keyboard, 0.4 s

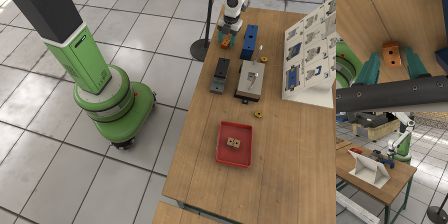R 229 712 777, 0 100 0, 83 0 -55, 52. Base. Camera 1561, -7 87 48, 100 8 0

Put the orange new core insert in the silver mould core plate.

> x40
